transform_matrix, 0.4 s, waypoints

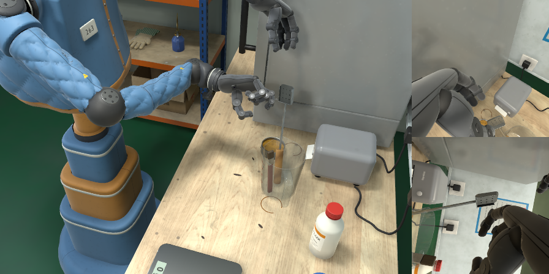R 634 -109 1156, 65 -68 -34, 76 56 34, 21, tips 17 21 108, 26 72 109, 6 44 75, -13 40 67. L 657 3 1300, 29 -44 -85, -46 -84 27, 45, tips 17 -16 123, 26 -78 125, 6 -78 125, -15 -78 121. Camera 751 -948 1834, -22 70 -68, 95 30 0
right matrix: 0.039 0.760 0.649 0.634 0.478 0.556 -0.680 -0.109 -0.878 0.336 -0.342 1.156; gripper: 0.021; thumb: 0.017 0.021 0.108; index: 0.026 0.072 0.109; middle: 0.006 0.044 0.075; ring: -0.013 0.040 0.067
left matrix: 0.837 -0.461 0.293 0.657 -0.312 -0.844 -0.437 0.003 0.449 0.274 -0.850 1.300; gripper: 0.045; thumb: 0.017 -0.016 0.123; index: 0.026 -0.078 0.125; middle: 0.006 -0.078 0.125; ring: -0.015 -0.078 0.121

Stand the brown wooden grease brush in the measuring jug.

done
